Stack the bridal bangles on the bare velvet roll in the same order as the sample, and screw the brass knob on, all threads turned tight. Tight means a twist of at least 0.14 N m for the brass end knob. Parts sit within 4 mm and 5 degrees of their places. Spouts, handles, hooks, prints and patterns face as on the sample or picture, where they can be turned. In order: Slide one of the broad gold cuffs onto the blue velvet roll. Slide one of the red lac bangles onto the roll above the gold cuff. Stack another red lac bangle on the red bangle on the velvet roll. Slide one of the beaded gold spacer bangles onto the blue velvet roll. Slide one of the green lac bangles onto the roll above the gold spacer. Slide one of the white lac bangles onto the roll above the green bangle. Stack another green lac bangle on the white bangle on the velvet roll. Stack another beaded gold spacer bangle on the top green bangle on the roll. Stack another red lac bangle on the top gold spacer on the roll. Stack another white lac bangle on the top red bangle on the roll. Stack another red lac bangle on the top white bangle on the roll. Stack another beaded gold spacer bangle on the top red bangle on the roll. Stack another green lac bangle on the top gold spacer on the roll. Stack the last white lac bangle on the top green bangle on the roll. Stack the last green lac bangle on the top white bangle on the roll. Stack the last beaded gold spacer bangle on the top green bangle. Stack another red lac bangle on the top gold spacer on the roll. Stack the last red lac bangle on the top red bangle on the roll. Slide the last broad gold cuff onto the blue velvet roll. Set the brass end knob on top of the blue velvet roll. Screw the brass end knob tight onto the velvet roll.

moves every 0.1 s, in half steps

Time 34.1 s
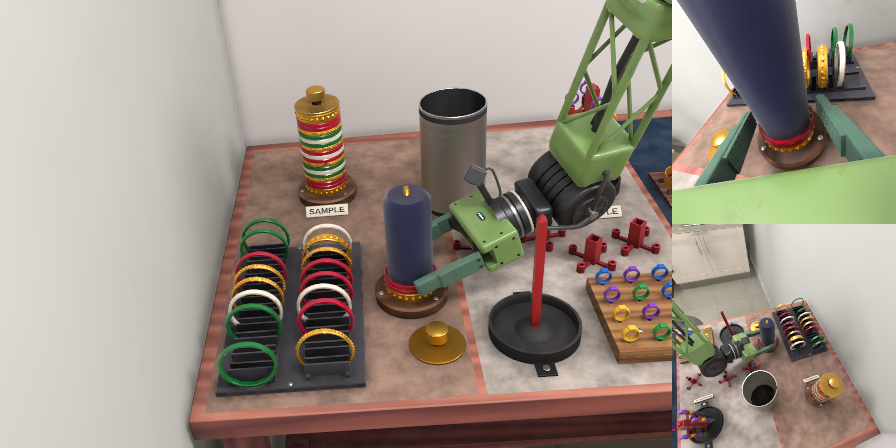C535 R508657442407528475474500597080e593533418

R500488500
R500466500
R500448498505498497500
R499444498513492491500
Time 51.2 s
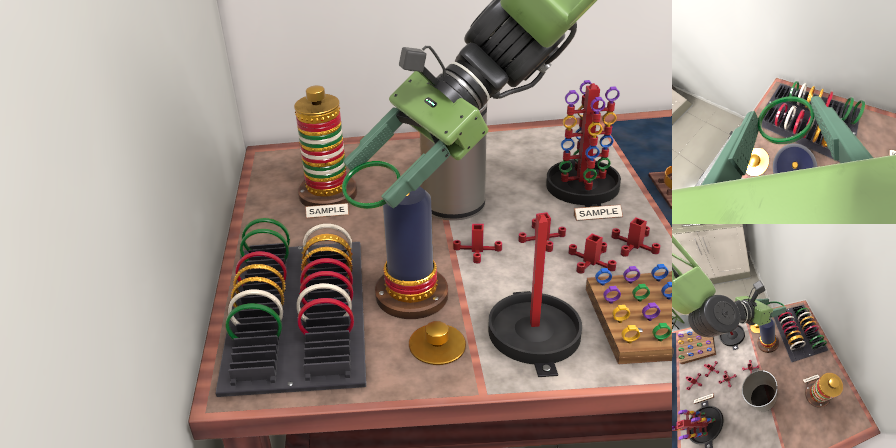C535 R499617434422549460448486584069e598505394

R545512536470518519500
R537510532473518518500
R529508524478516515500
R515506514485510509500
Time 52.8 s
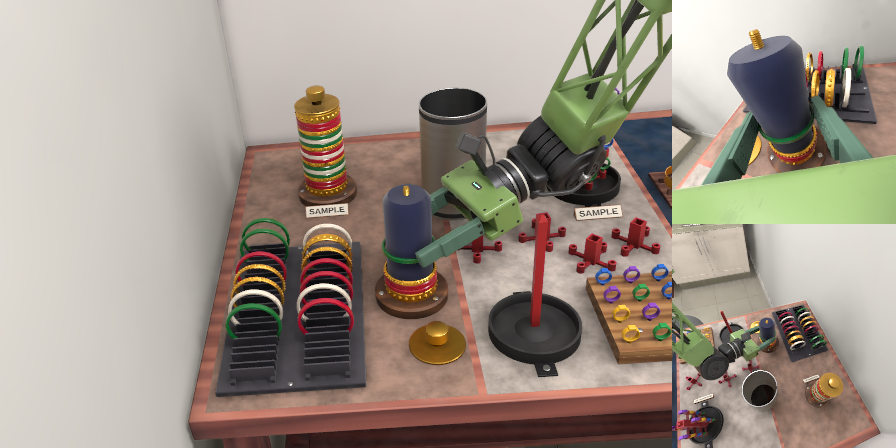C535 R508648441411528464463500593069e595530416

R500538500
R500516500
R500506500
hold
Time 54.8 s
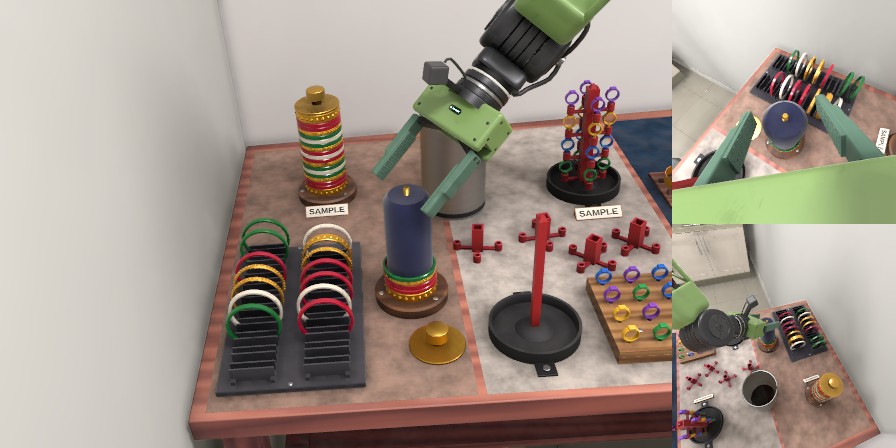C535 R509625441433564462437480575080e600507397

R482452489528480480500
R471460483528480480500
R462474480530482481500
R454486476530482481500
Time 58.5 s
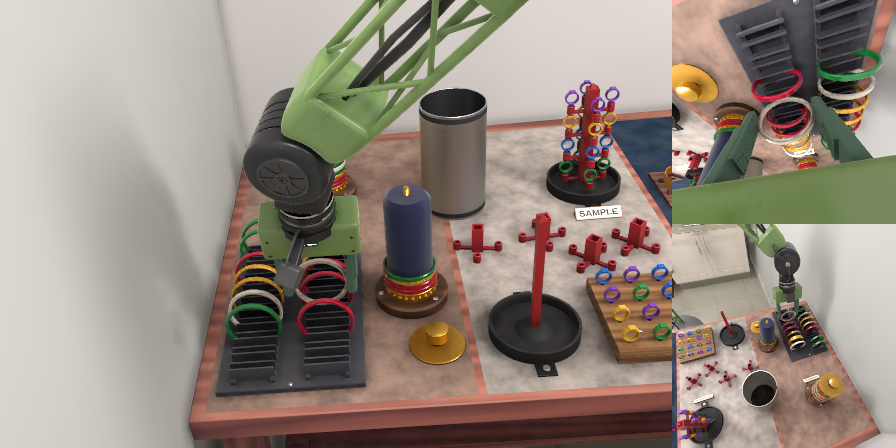C535 R482650427499597526400499502069e559515364

R498460500475516517500
R499456498472518520500
R498458500470518519500
R500458500470518519500
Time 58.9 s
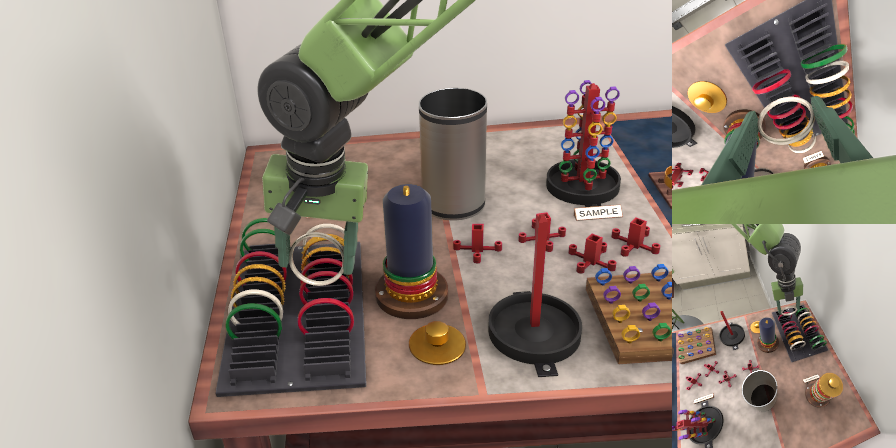C535 R481640426488599506402487518069e567510368

R502458500470520519500
R506458501470520519500
R507460504470518519500
R511460507472518520500
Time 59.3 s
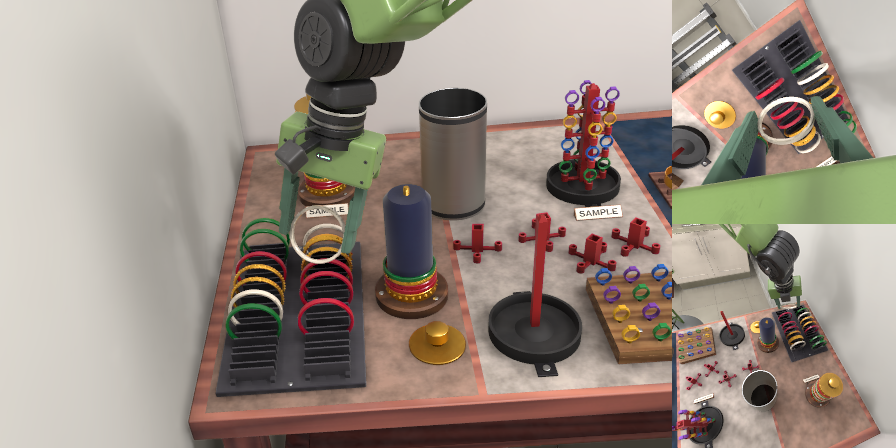C535 R482630427473596488409479536069e575507374

R515462508472518520500
R518464509470518519500
R522466512470520519500
R524472512470520519500
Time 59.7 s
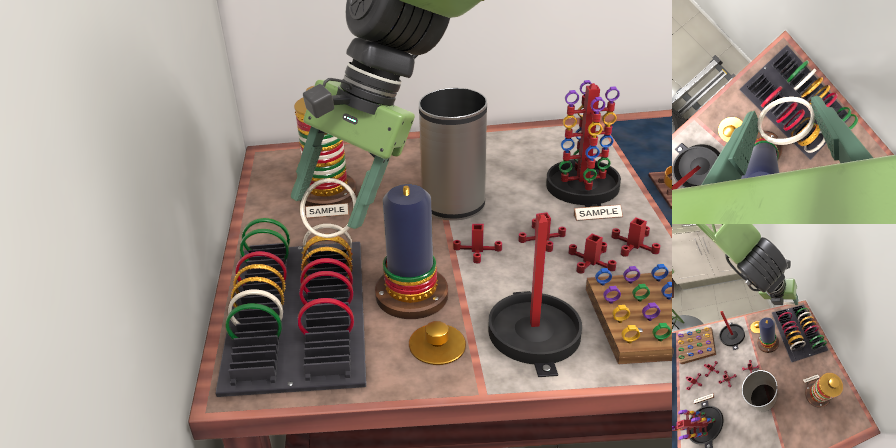C535 R486622429457586474419476553069e584504379

R527476515472518520500
R531480518472518520500
R533484516470518519500
R533490518470518519500
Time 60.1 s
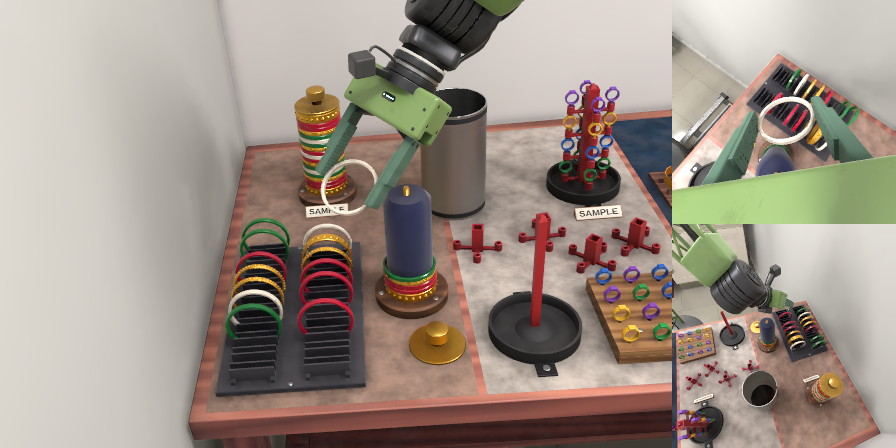C535 R493618432440572464431478569069e592503386

R534496521472518520500
R536498519472518520500
R534502519470518519500
R534506519470518519500
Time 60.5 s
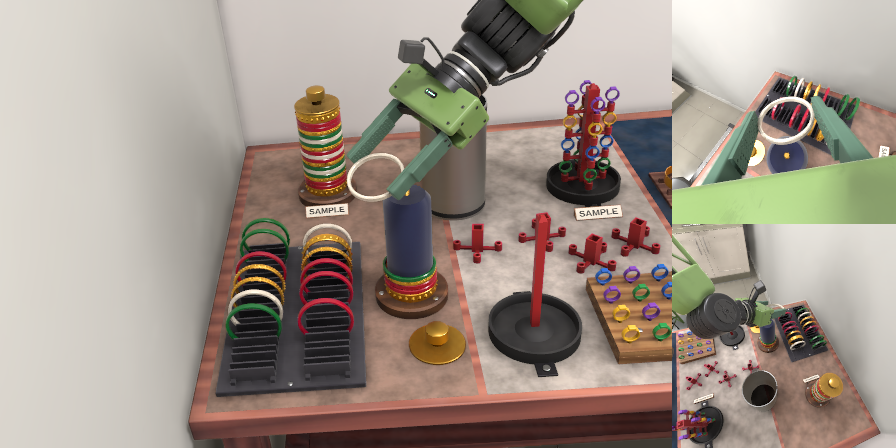C535 R500617437425553460445485582069e598505394

R533510518472518520500
R533510518472518520500
R527512517473518518500
R519512513478516515500
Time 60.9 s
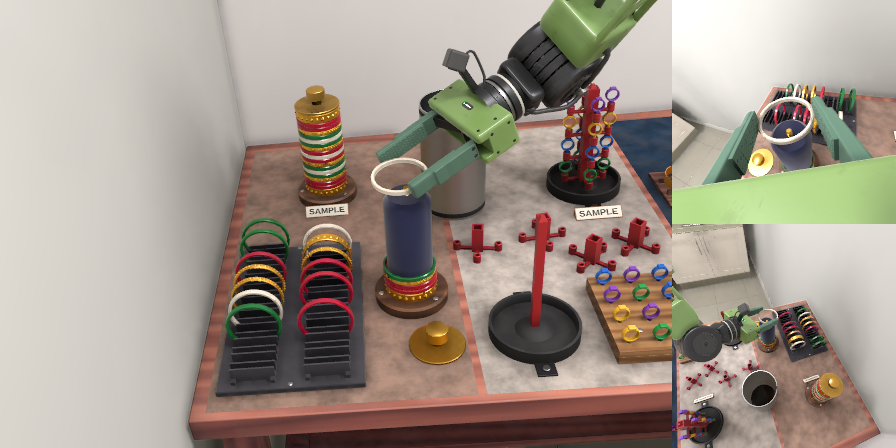C535 R507619440415535462457495590069e602510402

R509506506487508509500
hold
hold
hold
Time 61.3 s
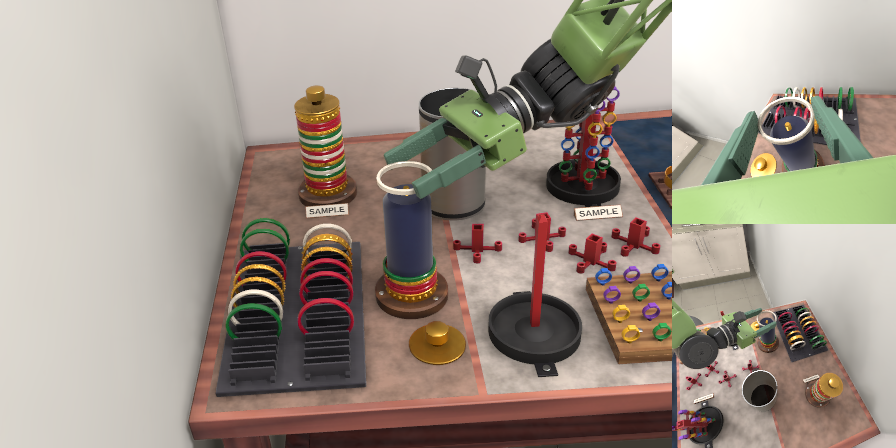C535 R508620441411527464462500593069e603511404

R500522498
R500548498
R500572500
R500586500
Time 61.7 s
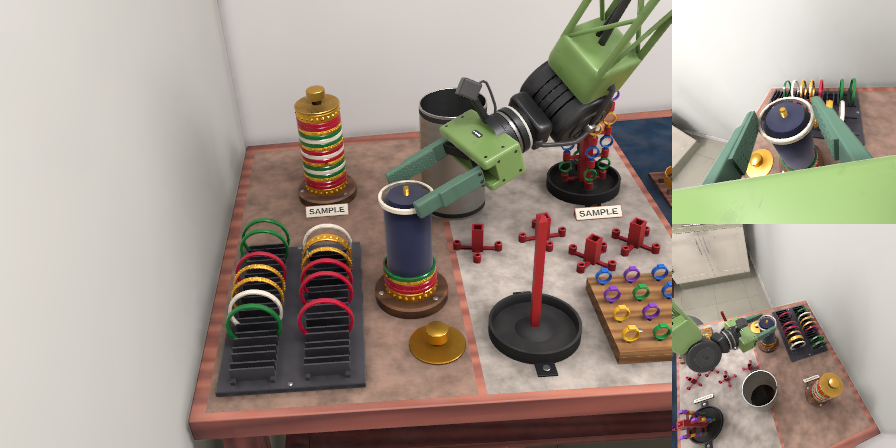C535 R508629441411527464462500593069e600517408

R500596500
R500596500
R500574500
R500548500
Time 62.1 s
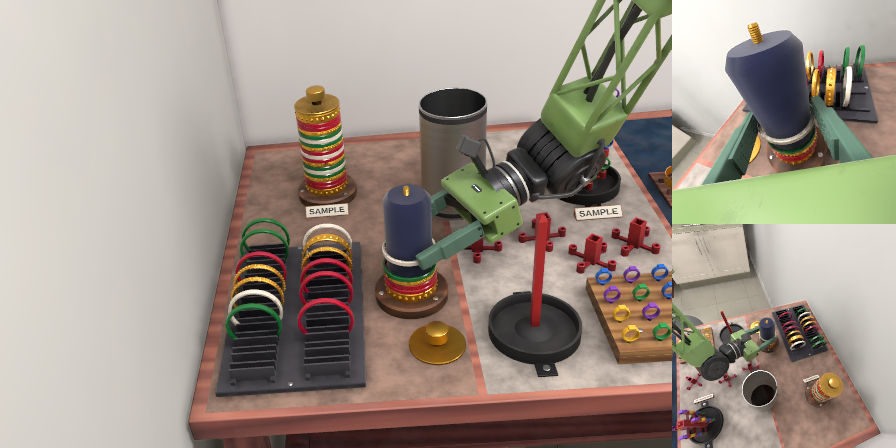C535 R508649441411527464462500593069e595530417

R502522499
R500506500
R500500500
hold
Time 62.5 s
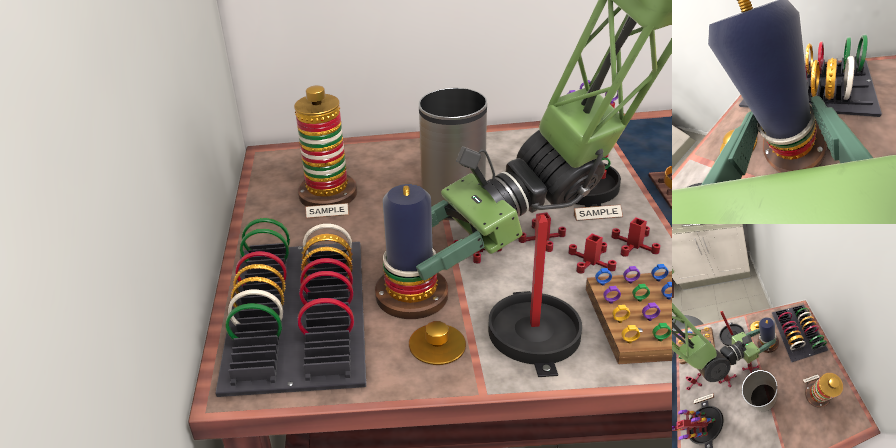C535 R508651441411527464462499593069e594532418

R500500500500500500511
hold
hold
hold
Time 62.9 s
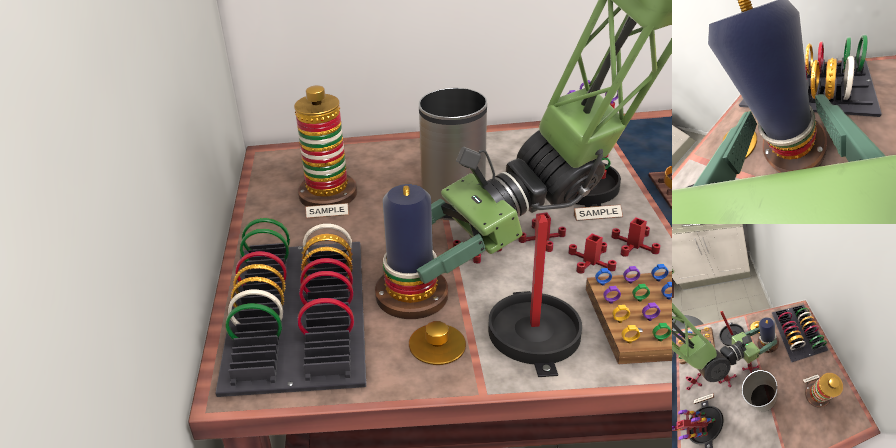C535 R508652441411527464462499593080e594532418

R500498500
R500478500
R500456500500500498500
R500442498508494494500
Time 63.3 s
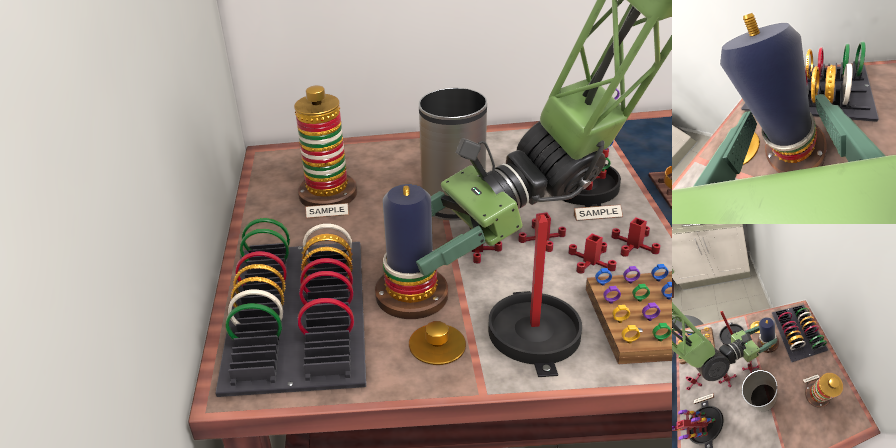C535 R508648441411528464462500593080e595528416

R500442498517488488500
R500438498525484483500
R500434498528482480500
R500434498528482480500
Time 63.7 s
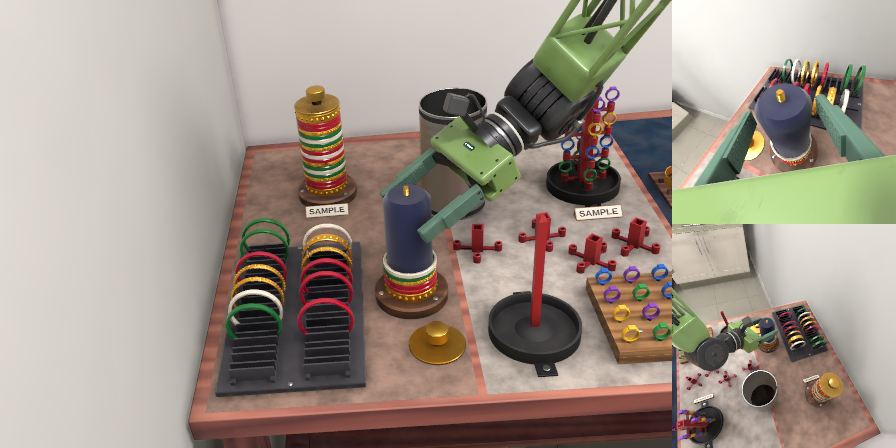C535 R509633441420544460451490587080e599515406

R497434497530482481500
R482442491530480481500
R465452483528480480500
R451468480528482480500
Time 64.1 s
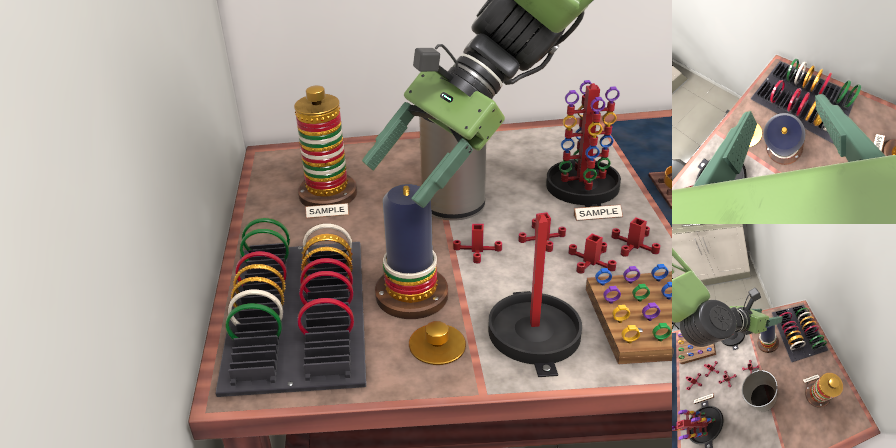C535 R505621439434564461437480575080e599504393

R444476476527482482500
R438488474527482482500
R438496474530482481500
R437500472530482481500
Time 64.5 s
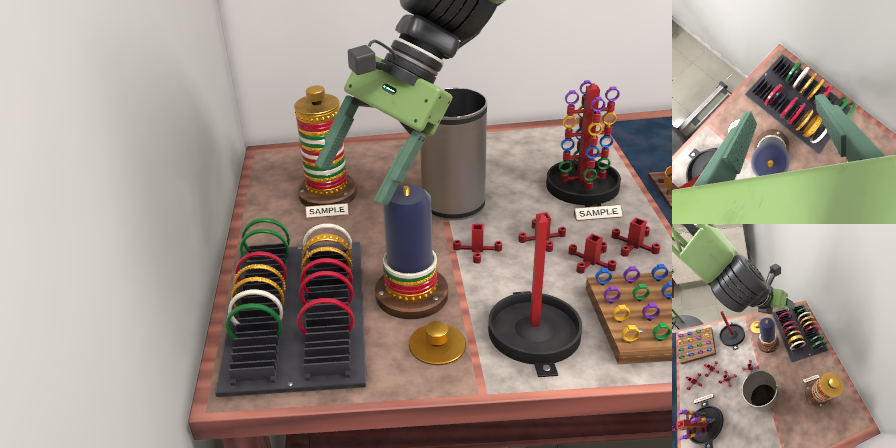C535 R494617434447578467426476563080e590502383

R439506473528482480500
R438514474528480480500
R440520475530480481500
R442526475529482482500
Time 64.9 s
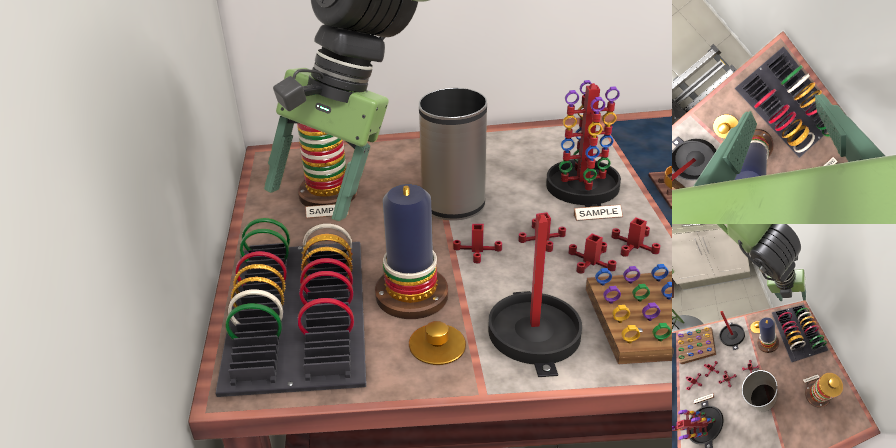C535 R478620428466592480413477543080e578506375

R444530478527482482500
R448534479528482480500
R449542479530482481500
R455548481529482482500
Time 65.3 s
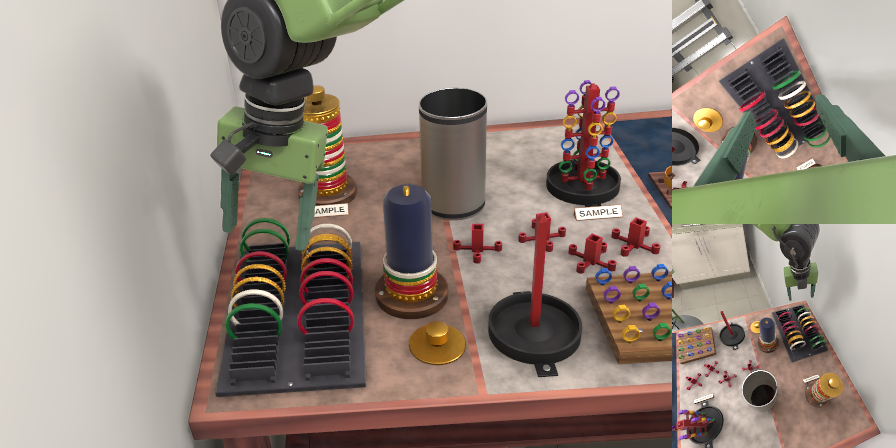C535 R467627423481598497405483526080e564512368

R462556487529482482500
R471562491530482481500
R482564491528482480500
R489564495527482482500
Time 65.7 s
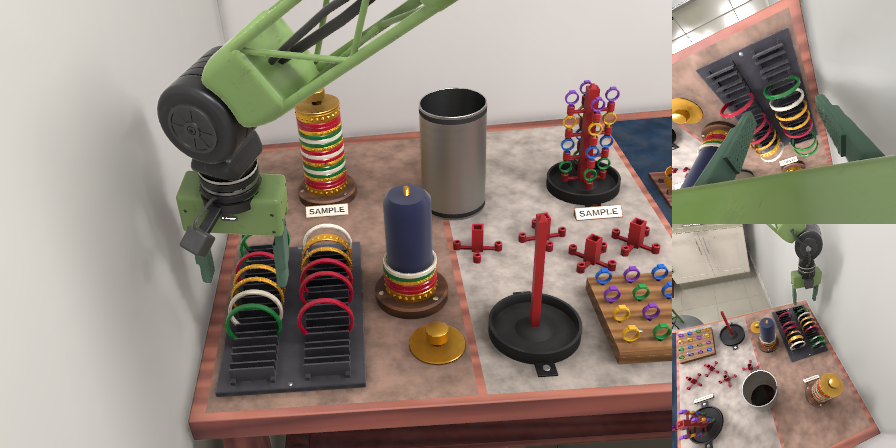C535 R460640420495598517401493509080e552521362

R496564499524484485500
R500562500515490491500
R502562500
R500556502
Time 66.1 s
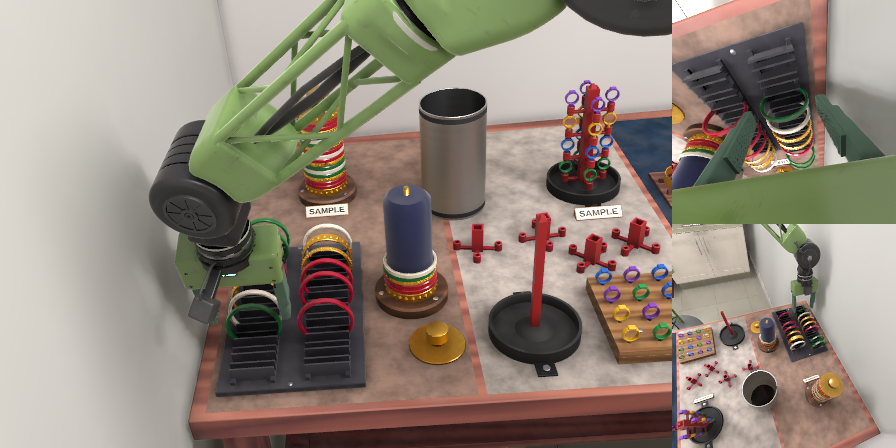C535 R460653420500596527400500501080e545528360

R500544500
R500526500
hold
hold
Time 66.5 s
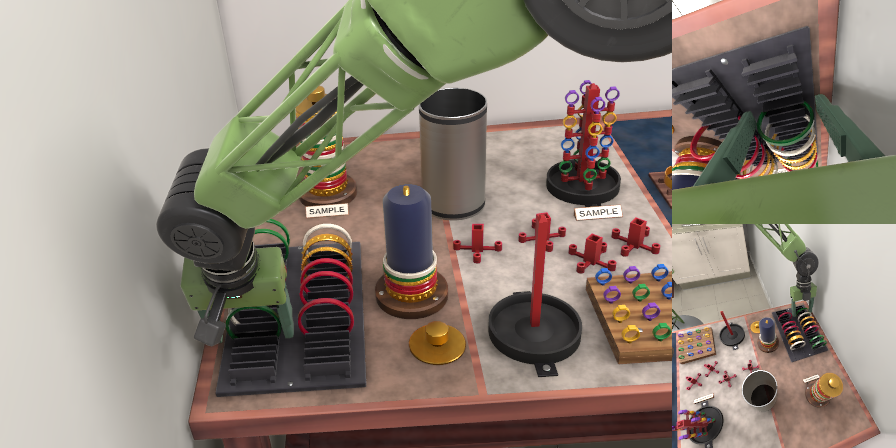C535 R459661420500596527400500501080e543532361

hold
R500500500500500498486
hold
hold
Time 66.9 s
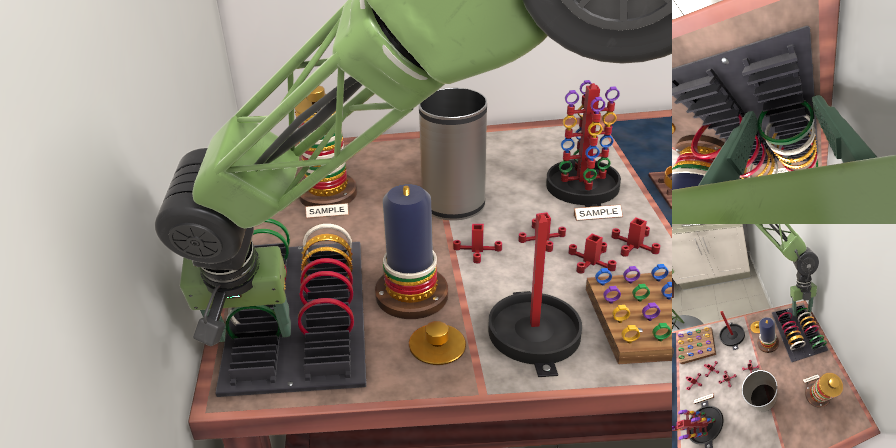C535 R459661420501596528400501501069e543532361

hold
R500498500
R500488500500500500496
R500474500
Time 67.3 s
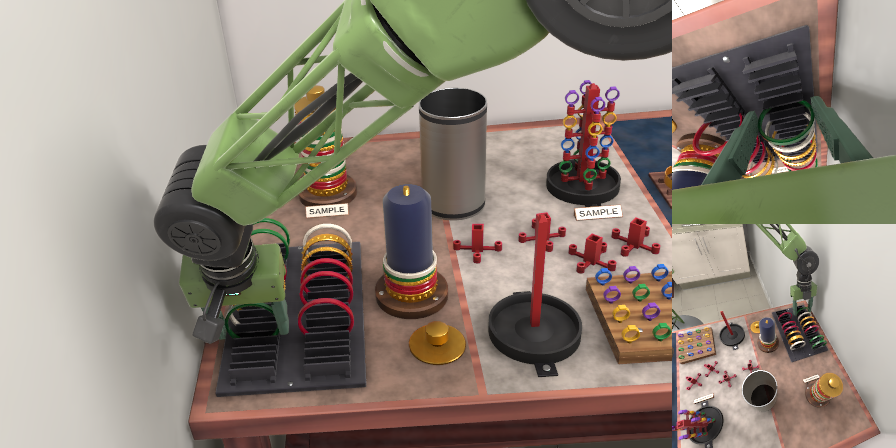C535 R460659420501596528400501501069e543531361

R500458500
R500446500500502502500
R500442500490506506500
R498442500481512512500
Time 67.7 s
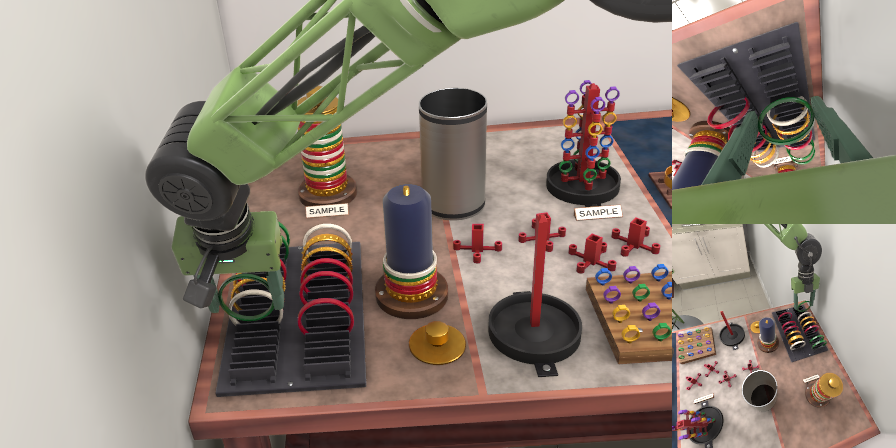C535 R459649420499597525400499503069e547526360

R500444500475516517500
R501446496473518518500
R506444501472518520500
R511446505470518519500
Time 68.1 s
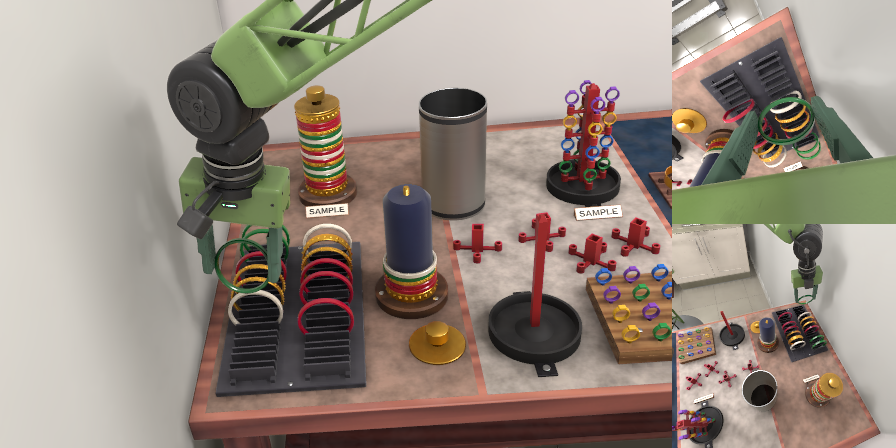C535 R460635420487599505403486519069e555519364

R519448507470518519500
R524452510470520519500
R532458512470520519500
R537464515470518519500
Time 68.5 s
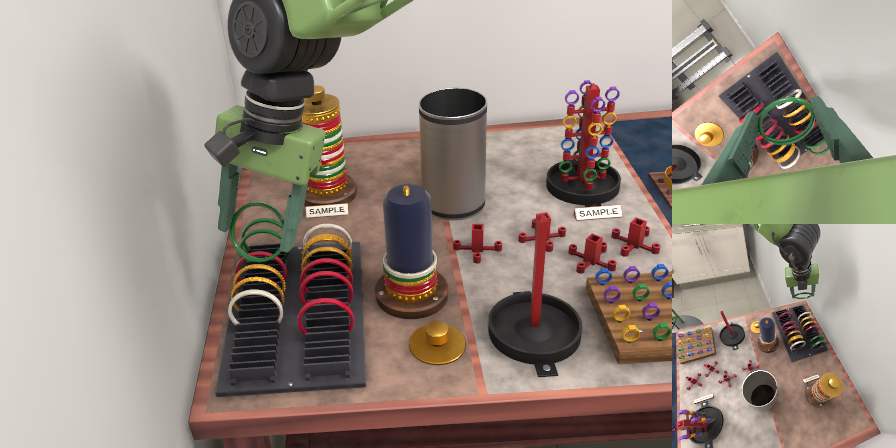C535 R465626422473596488409479535069e566512370

R539468516472518520500
R543474519472518520500
R547478520470518519500
R549484520470518519500
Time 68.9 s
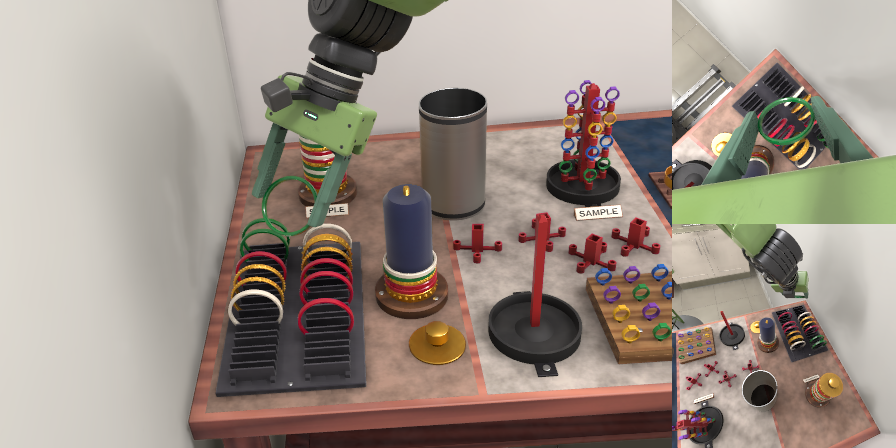C535 R476619427455585472420475555069e577507377

R549488520470518519500
R549490520471518518500
R548492522473520518500
R548494522472520520500
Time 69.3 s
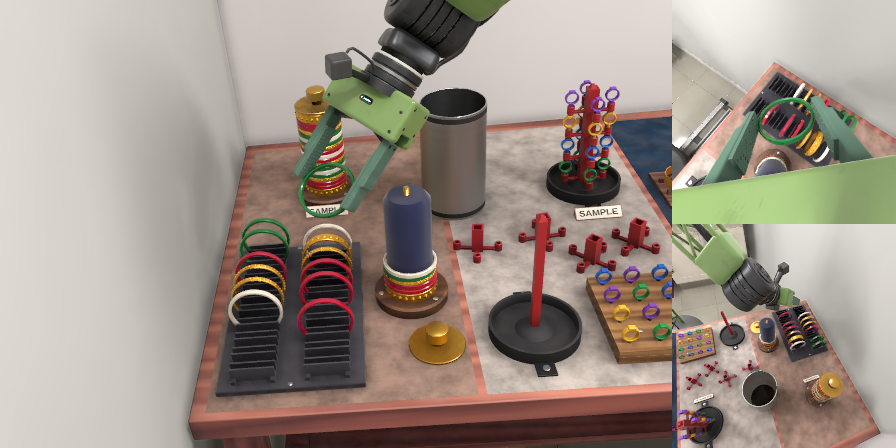C535 R485617431441572464431478569069e588505385

R550498523470518519500
R550502523470518519500
R548504522472518520500
R550504523472518520500
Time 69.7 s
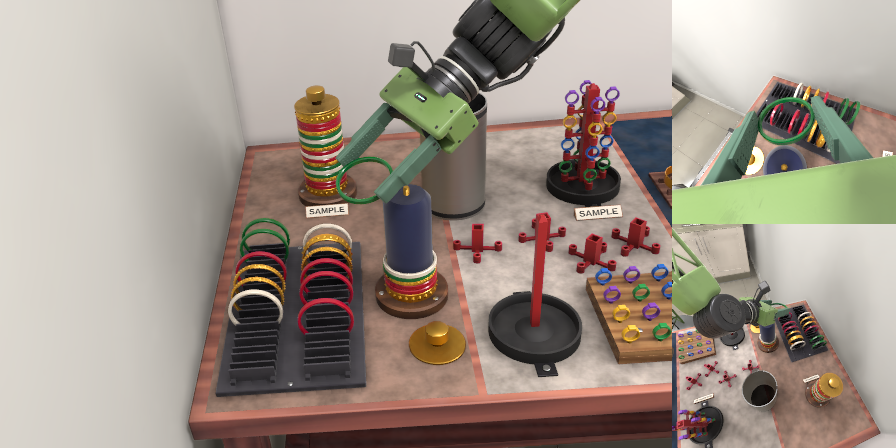C535 R497617436424551460447486583069e596506393

R550510523471518518500
R549510520473518518500
R539510518475518519500
R531510516477514517500
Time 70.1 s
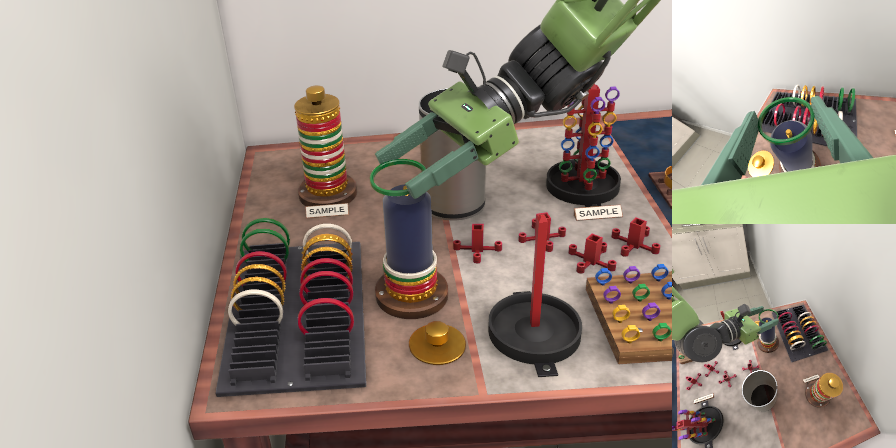C535 R507619441413532463460497592069e602509401

R517506508485508511500
R505502503
hold
hold
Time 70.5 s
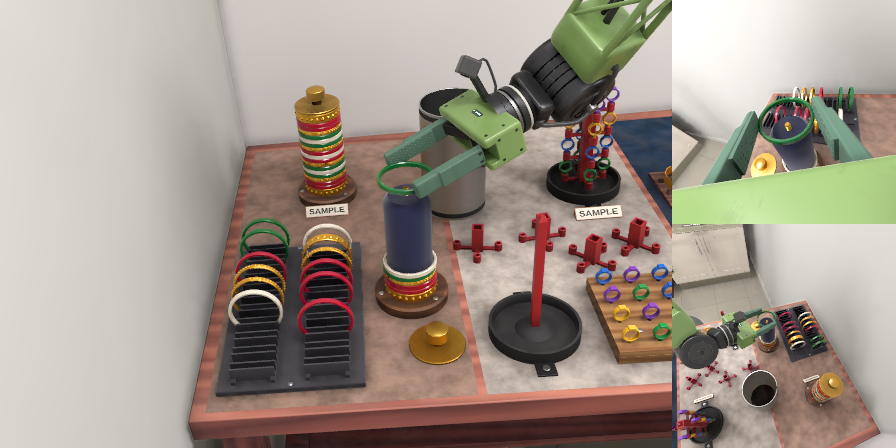C535 R508620442411528464462500593069e603511404

R500522498
R500544498
R500568502
R500580500
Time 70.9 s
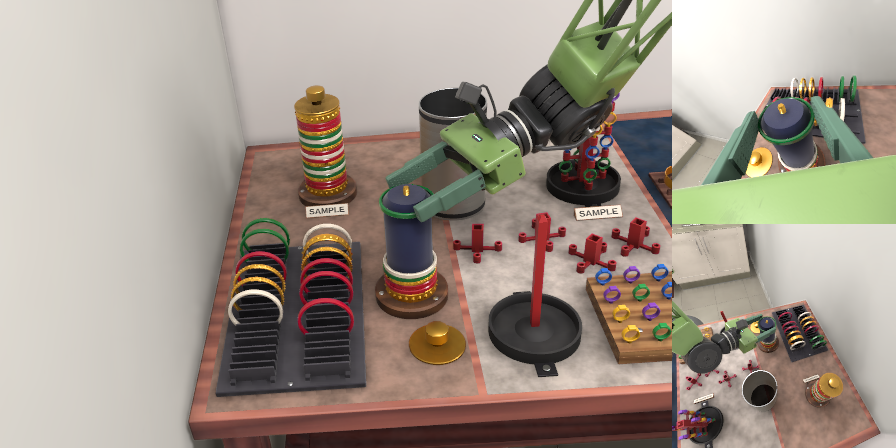C535 R508631441411528464462500593069e600517408

R500592500
R500592500
R500570500
R500546500
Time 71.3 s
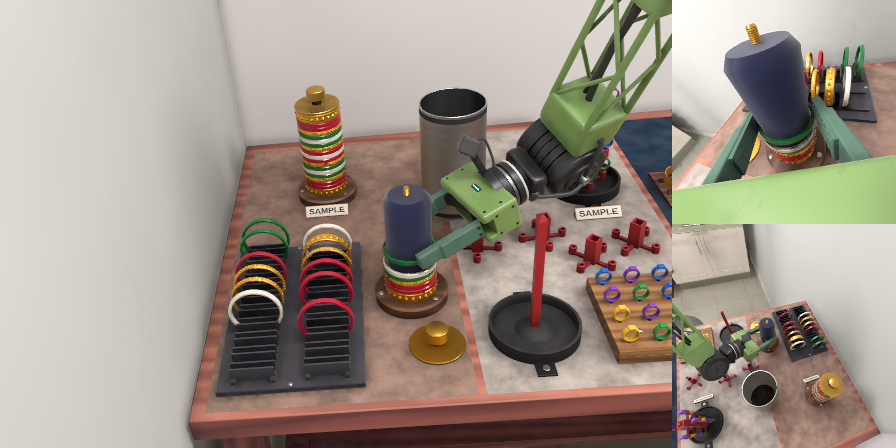C535 R508647442411527464462500593069e595529416

R500520498
R500508500
hold
hold
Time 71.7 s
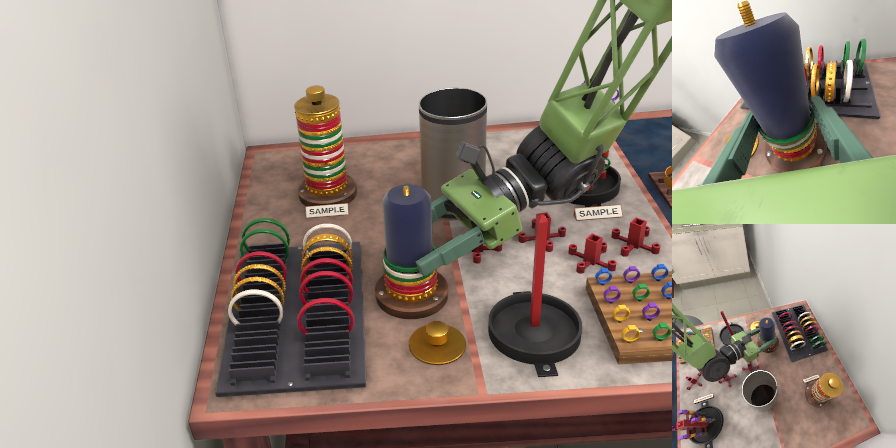C535 R508650441411527464462500593069e595531417

R500500500500500500511
hold
hold
hold
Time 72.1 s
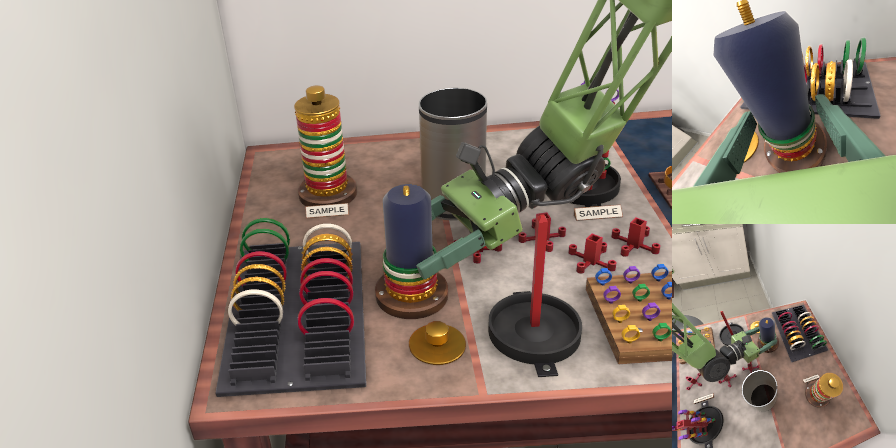C535 R508650441411527464462500593080e595531417

R500486500
R500464500
R500450498507496496500
R500452498515490489500
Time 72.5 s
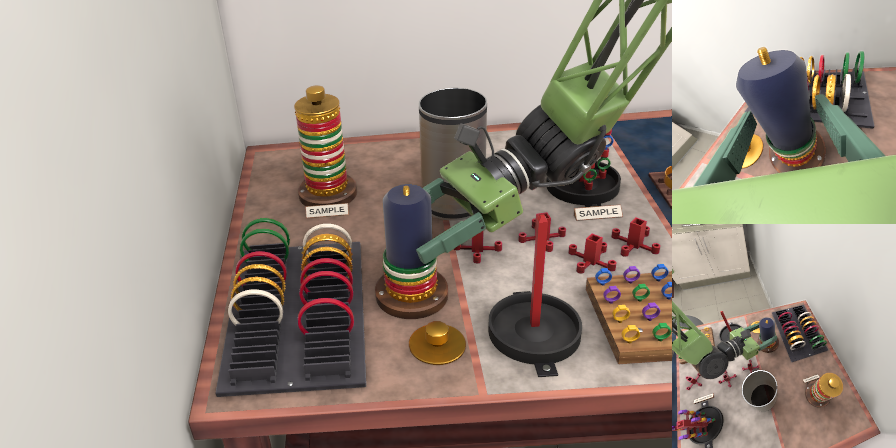C535 R508642441412531463460498592080e596526414

R500454498522486485500
R500452498525484481500
R500450498528482480500
R502450500530480481500
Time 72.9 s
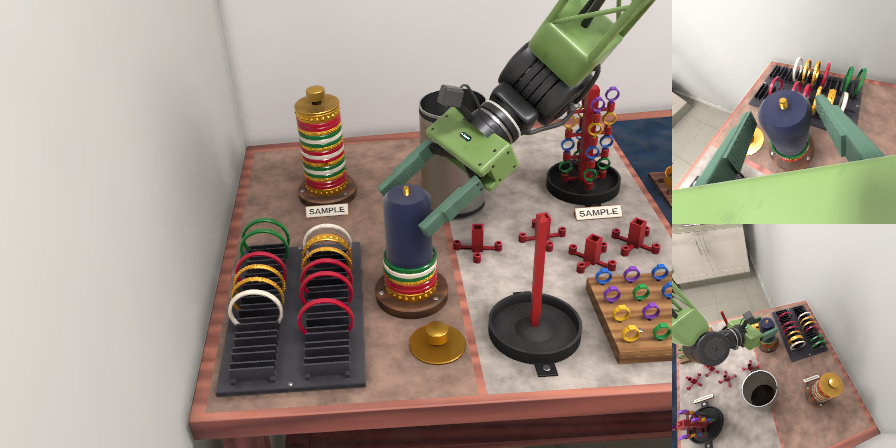C535 R509632441423550460448487584080e599514405

R500452500530480481500
R496450499528482480500
R487454501528482480500
R478458505528482480500
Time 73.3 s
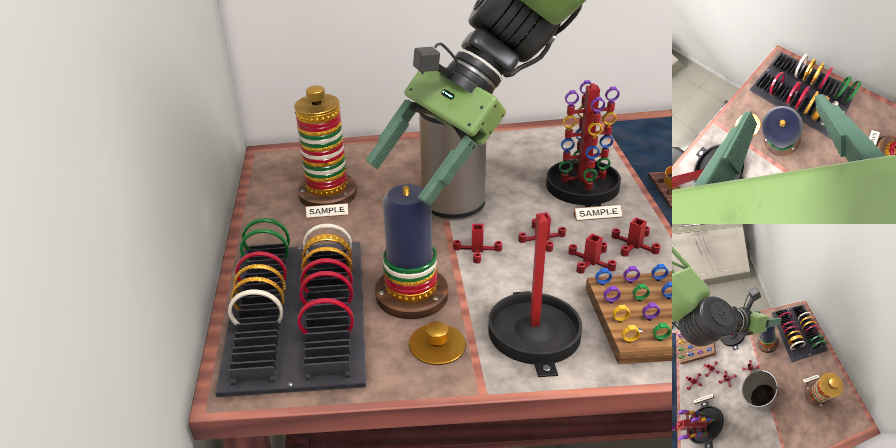C535 R508622441436566462435479573080e600505394

R468468506528482480500
R459478506530480481500
R452492509529480482500
R451504508527482482500
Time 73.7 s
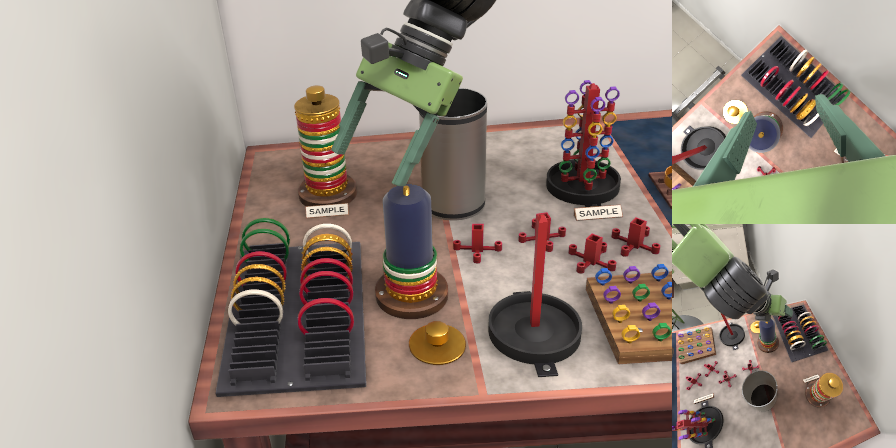C535 R498617443454584471421475556080e593503387

R454516509528482480500
R456526510530482481500
R461534509530482481500
R465538508528482480500
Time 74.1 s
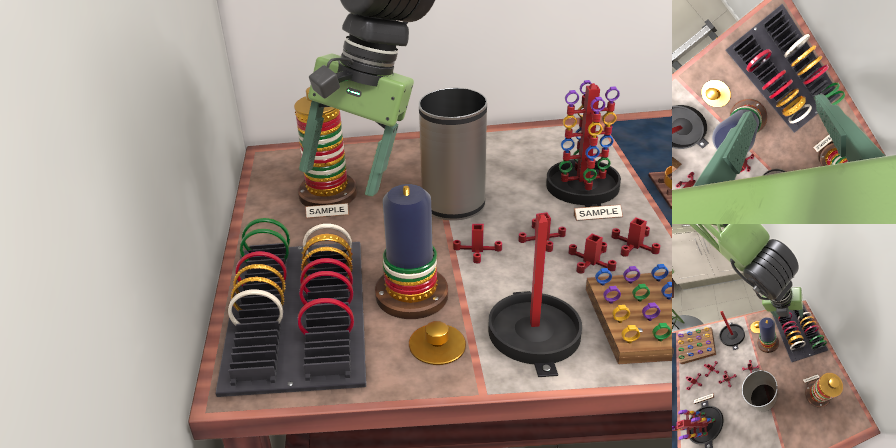C535 R489623445470594485410478538080e582508384

R469544507527482482500
R476548506529482482500
R482550506530482481500
R487552503530480481500
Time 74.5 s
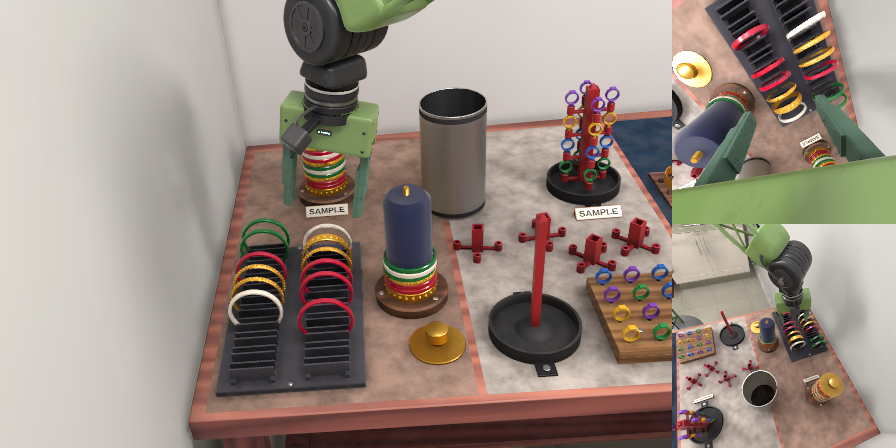C535 R484634446485599502403485521080e572514381

R491554504530480481500
R495552503530482481500
R497554503527484482500
R500550502525484483500
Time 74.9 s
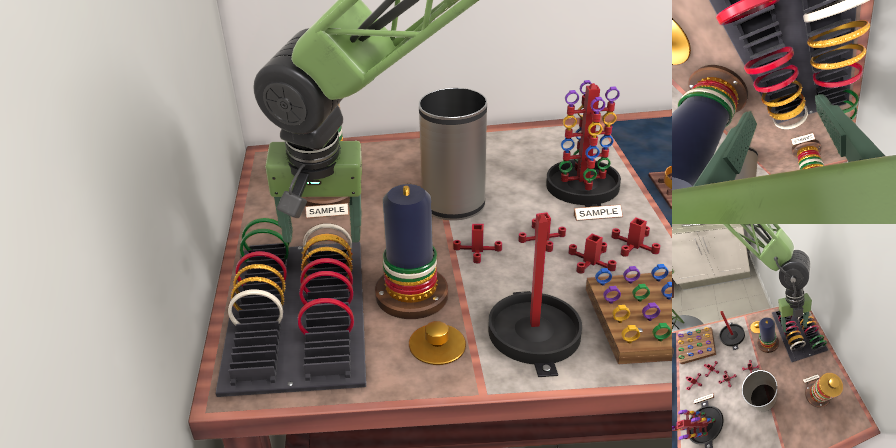C535 R483646447497598522400496505080e563519377

R501550502517488488500
R500558500510494494500
R501558502
R502548500
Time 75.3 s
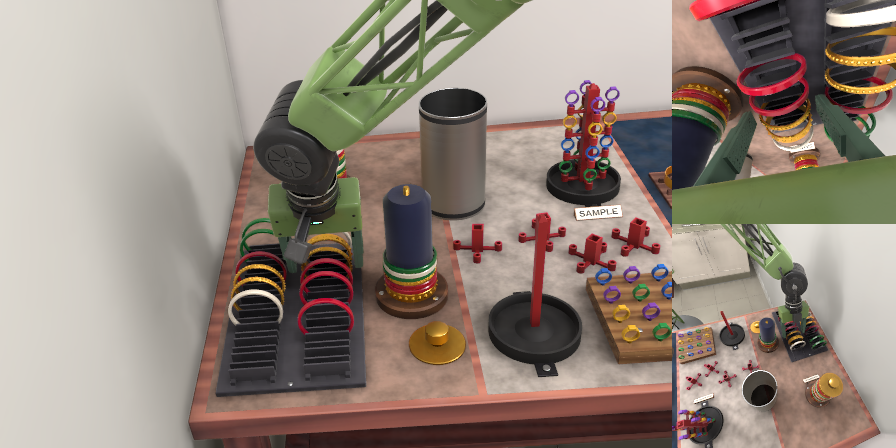C535 R483657447500596528400500501080e558525376

R502534500
hold
hold
hold
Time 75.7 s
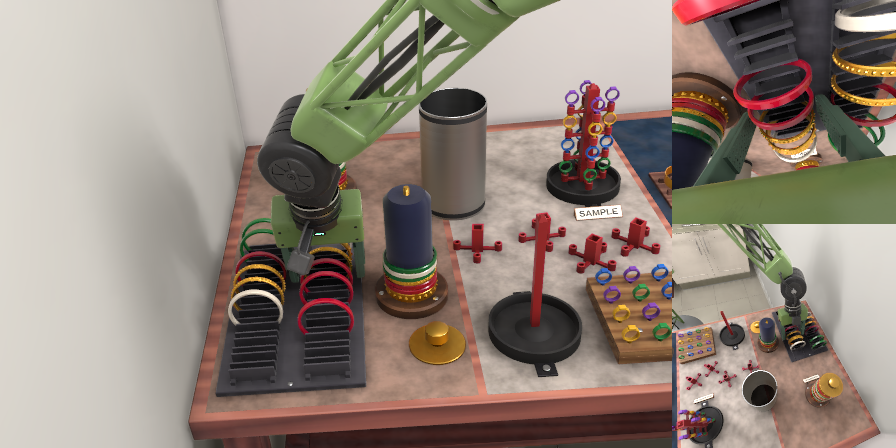C535 R483660447500596528400500501080e556527377

hold
R500500500500500500486
hold
hold
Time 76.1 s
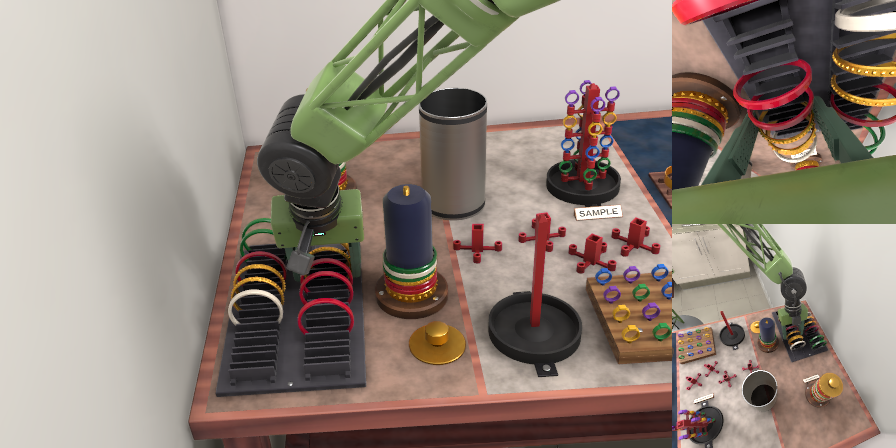C535 R483661447500596528400500501069e556527377

hold
R500492500
R500480500500500500496
R500464500
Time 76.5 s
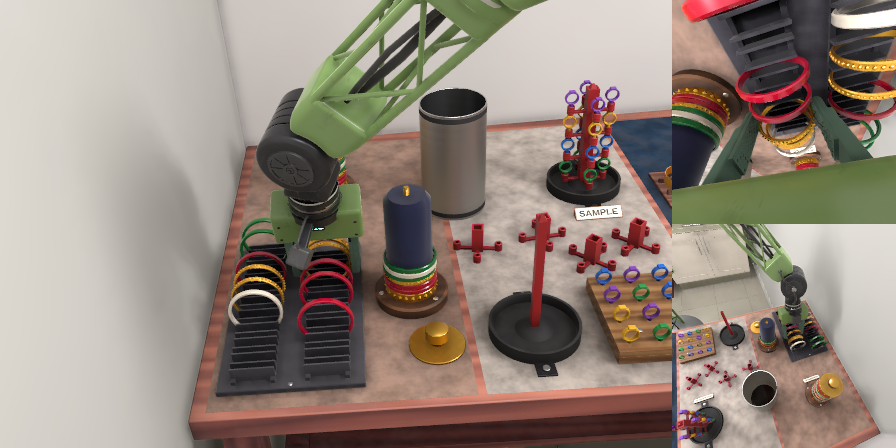C535 R483659447500596528400500501069e557526377

R500450500
R500448498493504502500
R499454498485510509500
R498460500478514515500
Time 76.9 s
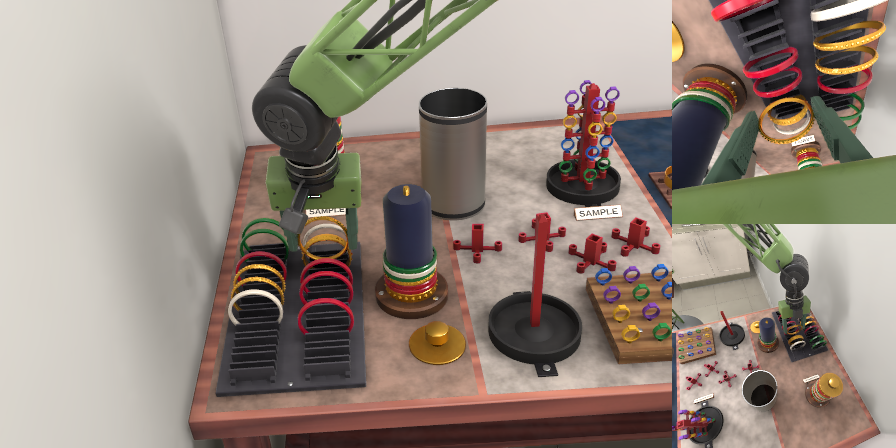C535 R483647447497598521400496506069e561521376

R497460497473518518500
R499462498470518519500
R499462498470518519500
R500458498470518519500
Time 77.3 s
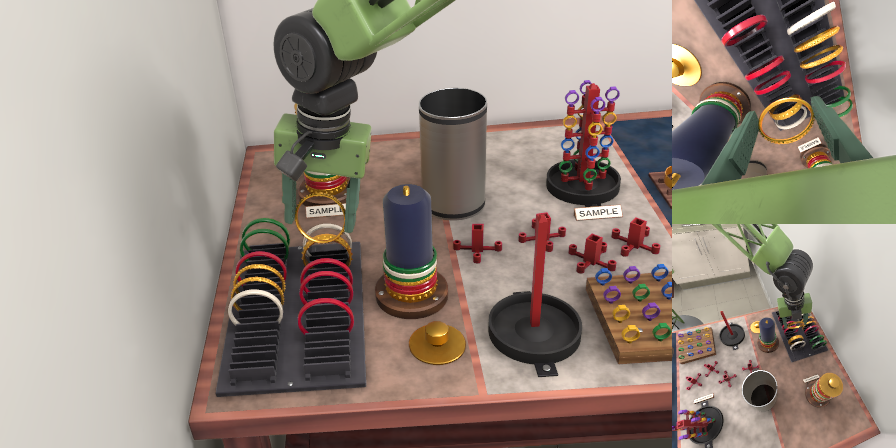C535 R482638446484599501404485522069e568518381

R502460499472520520500
R505462497472520520500
R507462496470518519500
R509462496470518519500
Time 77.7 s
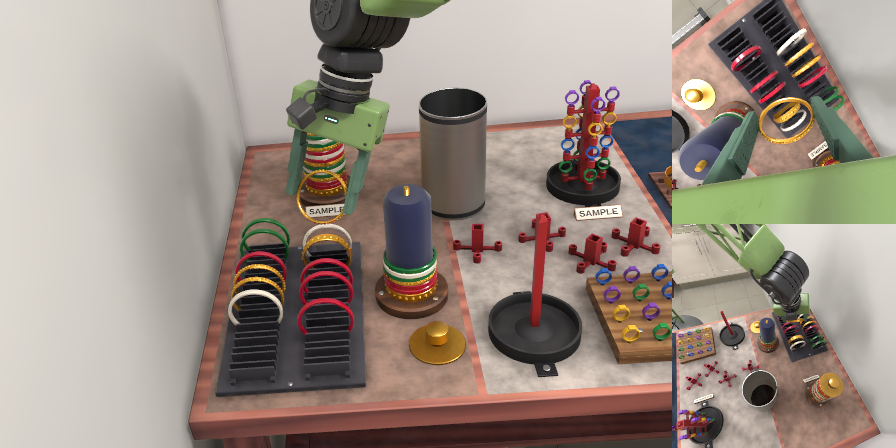C535 R483630446471595486410478538069e576515385

R513462497470518519500
R516464496470518519500
R519468497472518520500
R524472494472520520500
